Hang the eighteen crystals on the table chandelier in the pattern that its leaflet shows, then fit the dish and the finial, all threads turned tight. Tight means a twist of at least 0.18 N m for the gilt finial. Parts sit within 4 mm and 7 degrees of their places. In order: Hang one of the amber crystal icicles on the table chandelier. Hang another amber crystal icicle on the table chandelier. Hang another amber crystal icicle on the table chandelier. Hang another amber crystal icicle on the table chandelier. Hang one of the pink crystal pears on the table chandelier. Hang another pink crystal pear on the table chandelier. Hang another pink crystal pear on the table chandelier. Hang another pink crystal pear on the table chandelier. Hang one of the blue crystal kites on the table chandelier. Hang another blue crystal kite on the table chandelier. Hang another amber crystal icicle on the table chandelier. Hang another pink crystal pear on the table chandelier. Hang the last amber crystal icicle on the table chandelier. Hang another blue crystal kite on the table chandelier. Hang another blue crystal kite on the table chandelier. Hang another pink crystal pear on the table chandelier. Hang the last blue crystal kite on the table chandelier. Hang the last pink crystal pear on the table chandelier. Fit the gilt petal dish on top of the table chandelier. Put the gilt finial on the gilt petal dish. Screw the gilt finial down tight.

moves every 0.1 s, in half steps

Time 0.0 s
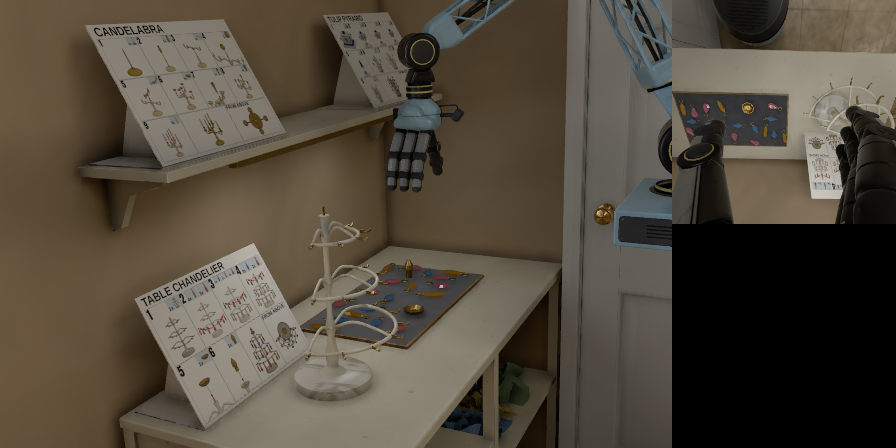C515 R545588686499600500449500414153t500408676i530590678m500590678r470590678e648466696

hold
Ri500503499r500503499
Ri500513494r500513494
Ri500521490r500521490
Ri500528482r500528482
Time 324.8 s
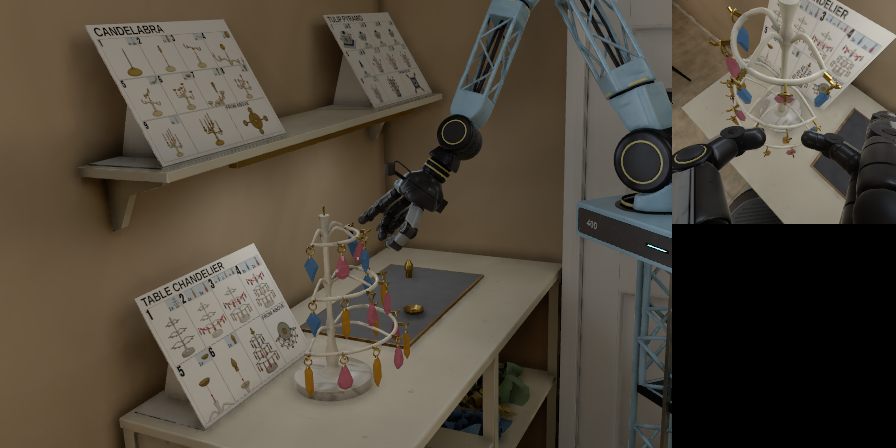C515 R521618653437577489481498598043t500466658i530616664m500531660r470621661e622469689

hold
hold
Ri500506495r500505496
hold
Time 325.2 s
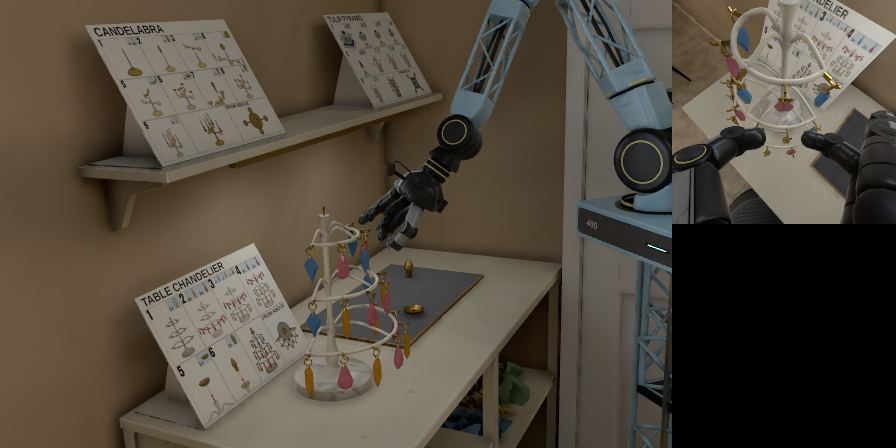C515 R521618653437577489481498598043t500466658i530616664m500531660r470623659e622469689

hold
Ri500505496r500501499
Ri500505496
Ri500505496
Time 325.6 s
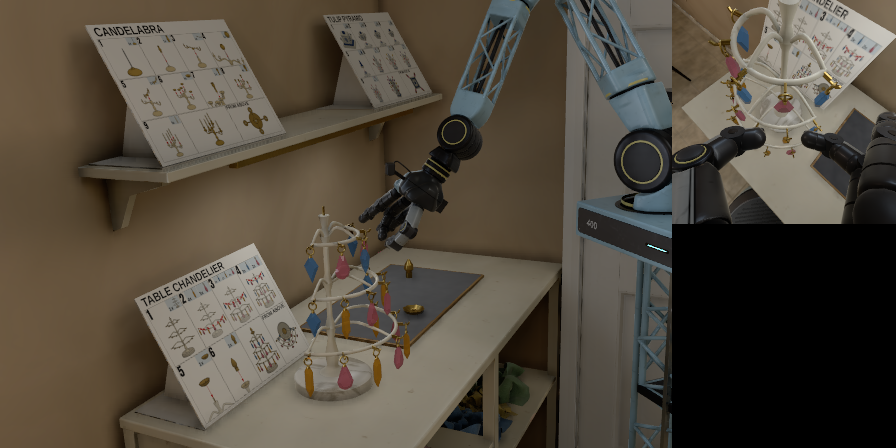C515 R521618653437577489481498598043t500466658i530621661m500531660r470625657e622469689

Ri500505496
hold
hold
hold
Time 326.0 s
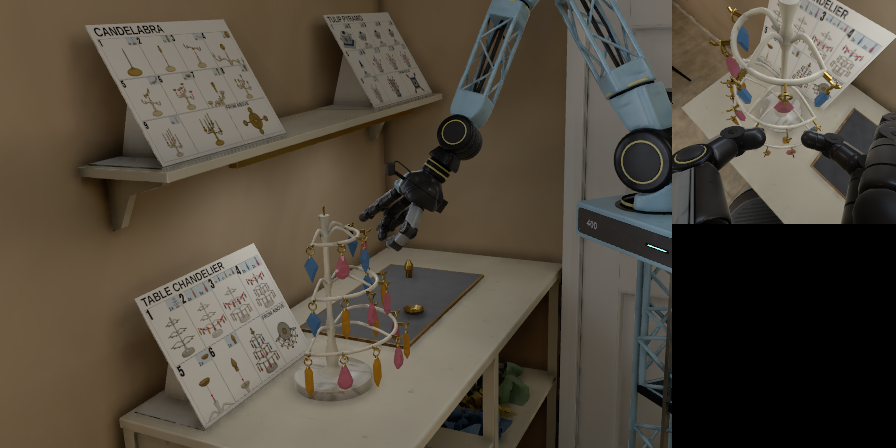C515 R521618653437577489481498598043t500466658i530623659m500531660r470625657e622469689

Ri500502498
hold
hold
Ri500503497
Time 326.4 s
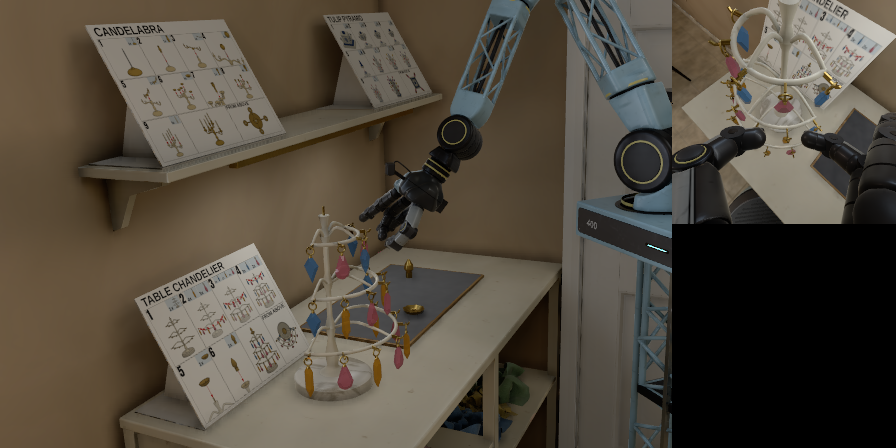C515 R521618653437577489481498598043t500466658i530623659m500531660r470625657e622469689

hold
hold
hold
hold
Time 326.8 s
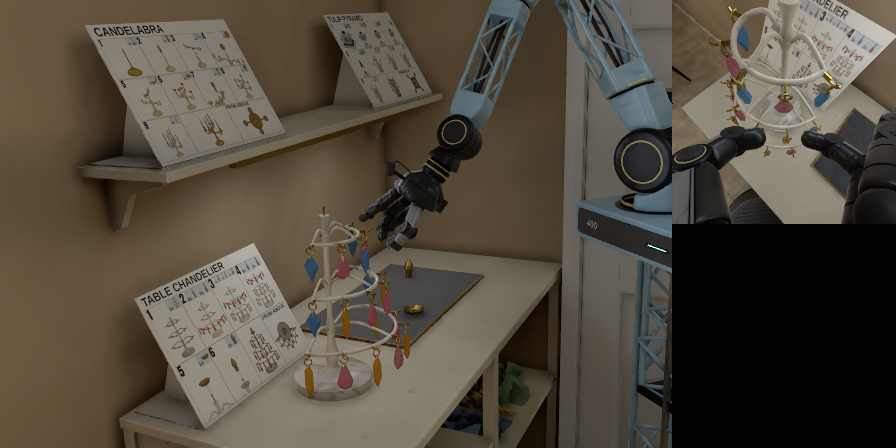C515 R521618653437577489481498598043t500466658i530623659m500531660r470625657e622469689

hold
hold
hold
hold
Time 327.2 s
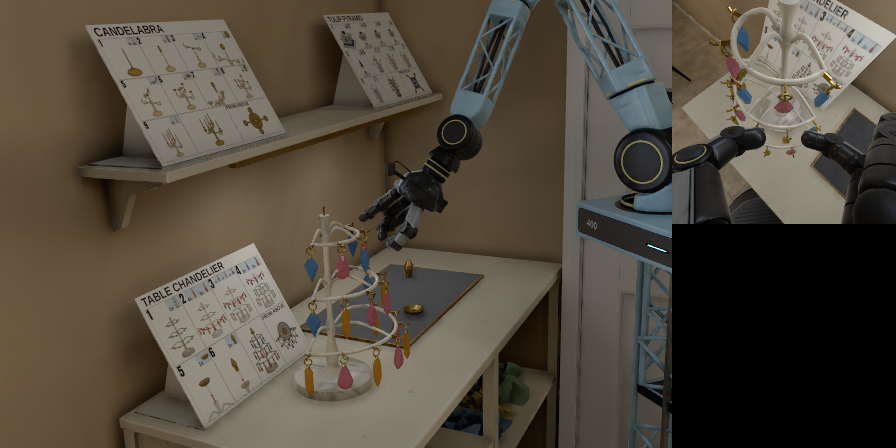C515 R521618653437577489481498598043t500466658i530623659m500531660r470625657e622469689

hold
hold
hold
hold
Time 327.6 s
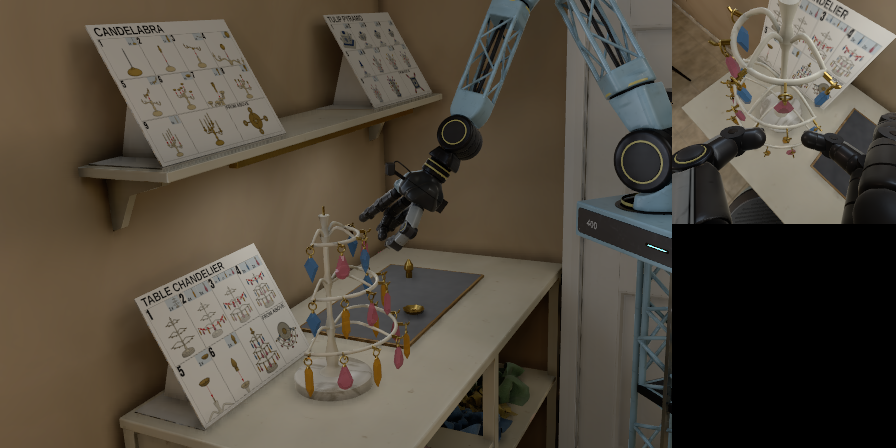C515 R521618653437577489481498598043t500466658i530623659m500531660r470625657e622469689

hold
hold
hold
hold
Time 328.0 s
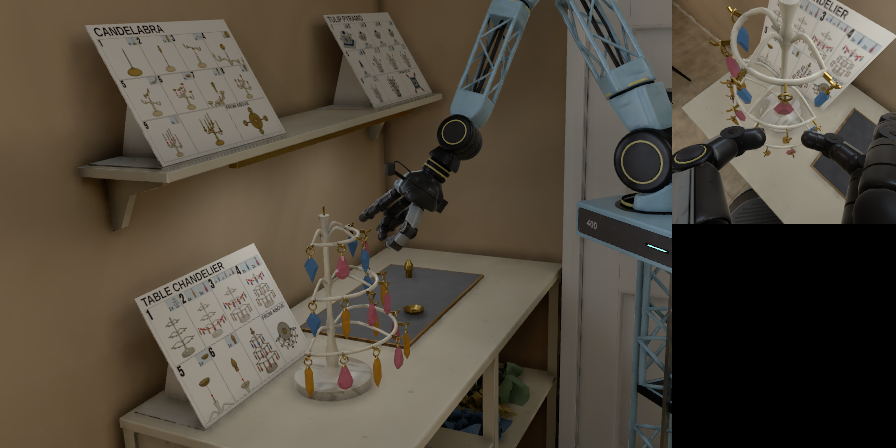C515 R521618653437577489481498598043t500466658i530623659m500531660r470625657e622469689

hold
hold
hold
hold
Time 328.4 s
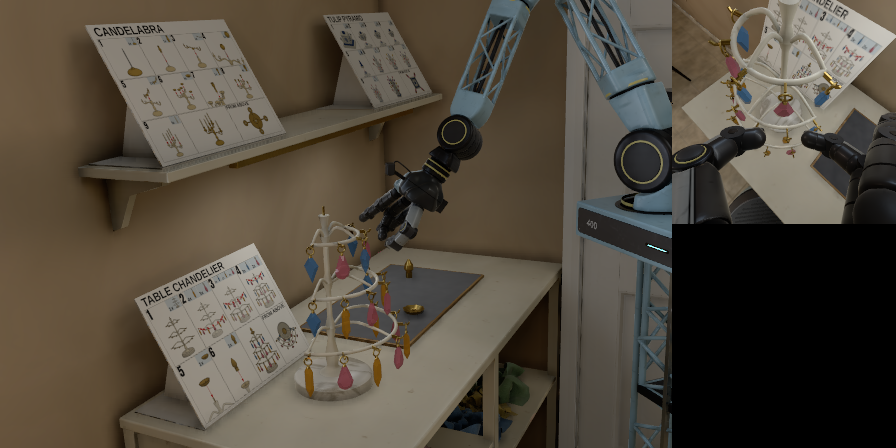C515 R521618653437577489481498598043t500466658i530623659m500531660r470625657e622469689

hold
hold
R504494500
R511488504
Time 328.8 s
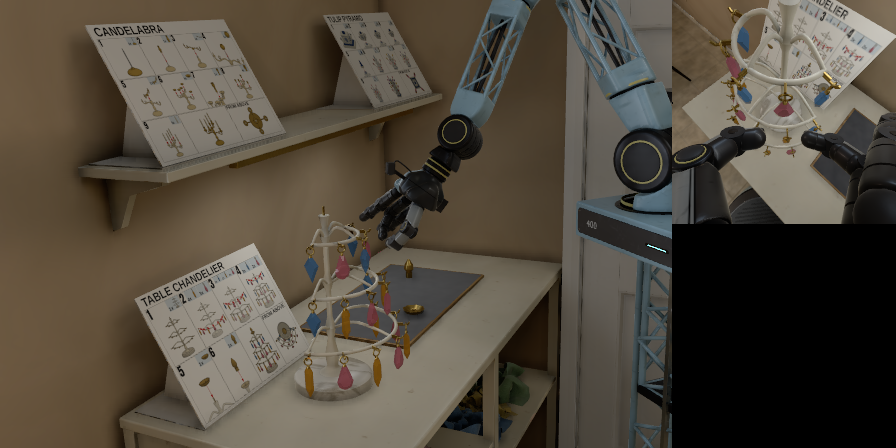C515 R521617653437577489481498598043t500466658i530623659m500531660r470625657e622469689

R522484513501500497500
R531488529501500493500
R532506549503500487500
R529532570503500485500
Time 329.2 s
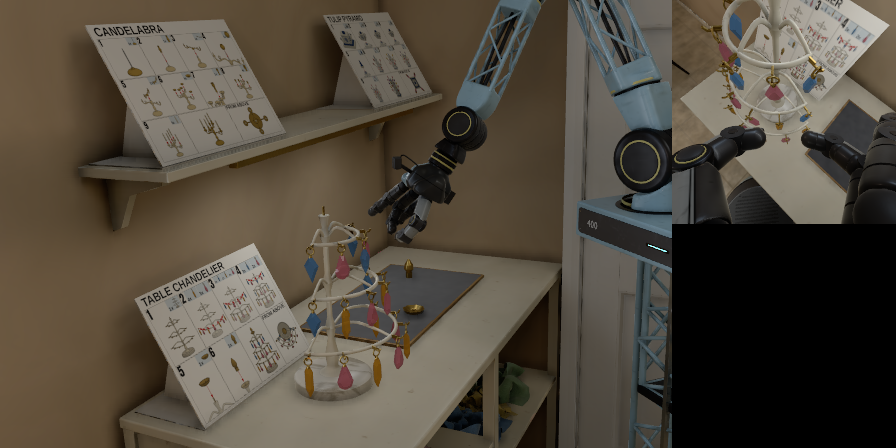C515 R527617660442581491481498598043t500466658i530623659m500531660r470625657e629466687

R527554589503500480500
R529564602504502478500
R530568604506502477500
R529570602507500478500
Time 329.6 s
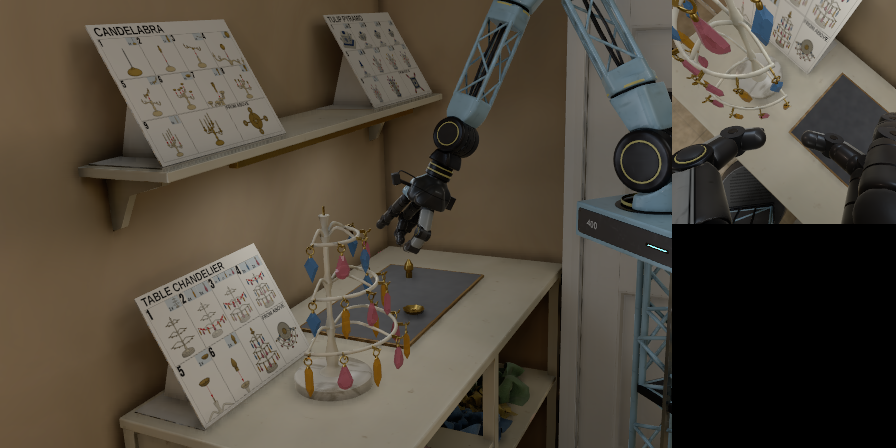C515 R533631680454589493481498598043t500466658i530623659m500532660r470625657e625469692

R528572603507500478500
R530574604506500477500
R529572602506500477500
R529572602506502477500
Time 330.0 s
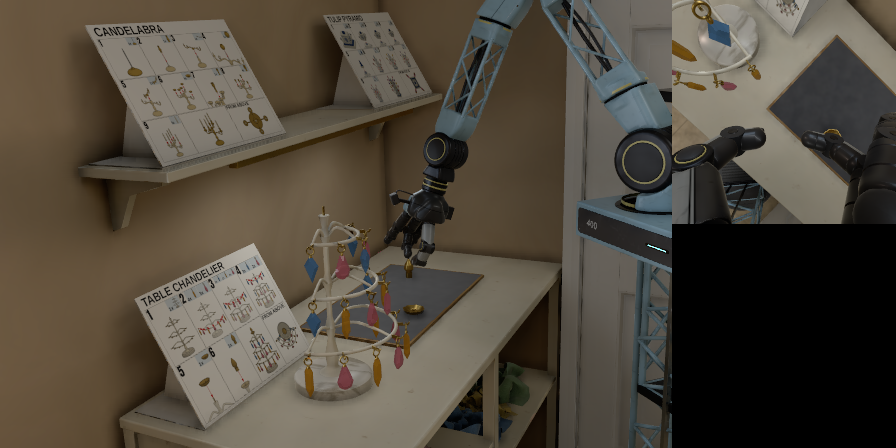C515 R540646702468595495480498598043t500466658i530623659m500532660r470625657e615476698

R530572604507502478500
R531574601507500478500
R531574601506500477500
R531572601508500476500
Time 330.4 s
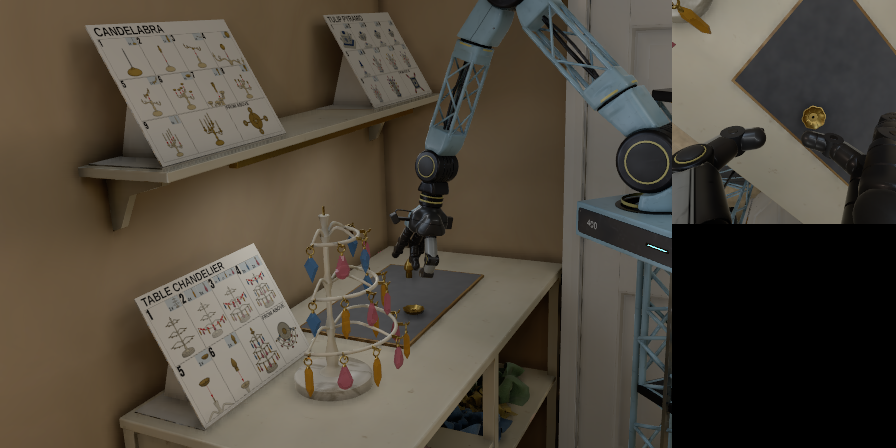C515 R547661723483599498480498598043t500466658i530623659m500532660r470625657e602486703

R529570597509500478500
R527566589507500478500
R521554572507500483500e451552514
R516540553505500488500e464540509
